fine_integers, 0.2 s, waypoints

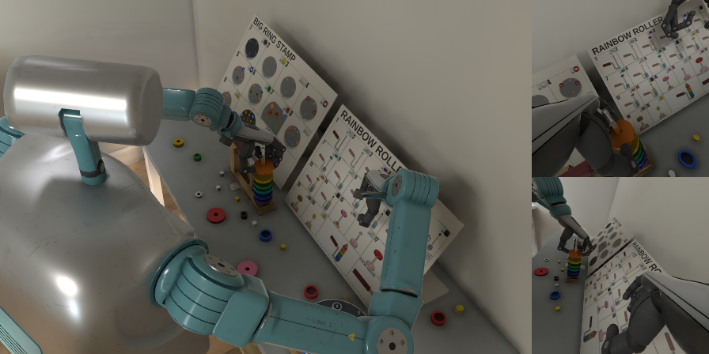R 519 -230 1001, -17 26 -95, 82 57 0, 32, tips 16 14 109, 15 80 109, 7 44 74. L 520 44 932, -11 -29 -95, -94 34 0, 26, tips 16 -19 106, 17 -76 108, 7 -45 63. Base. Camera -254 -628 1975, 53 45 -72, 66 -75 1
51913,-22981,100145,-13274,-25303,-2138,3237,1598,1438,10861,1538,7995,10942,665,4356,7407,52038,4396,93239,16524,-23463,2568,2641,1608,-1878,10640,1658,-7574,10764,668,-4464,6261,0,0,0

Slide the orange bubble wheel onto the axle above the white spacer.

51897,-22964,100167,-13272,-25305,-2142,3244,1610,1449,10813,1601,7957,10894,667,4374,7354,52026,4378,92132,16534,-23470,2602,2506,1610,-1875,10642,1655,-7574,10764,668,-4415,6326,1,9,0
